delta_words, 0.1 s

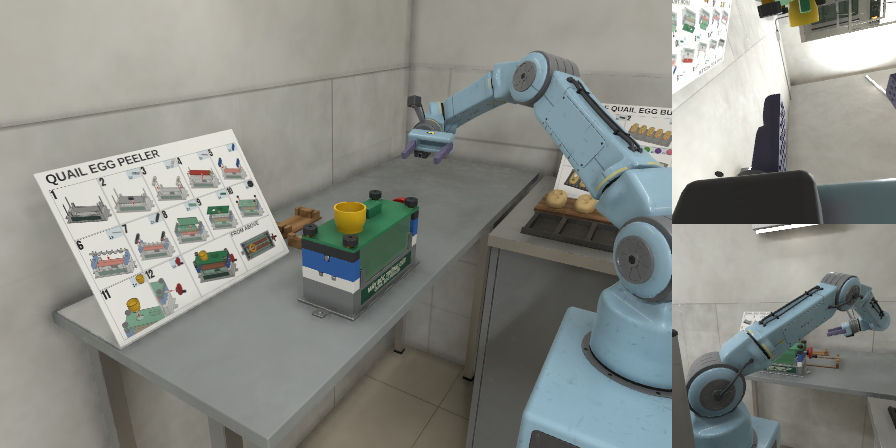R 163 269 1072, -54 27 -80, 83 1 -56, 66. Base. Camera 474, 0 38 93, 100 0 0

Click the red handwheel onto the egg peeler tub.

done
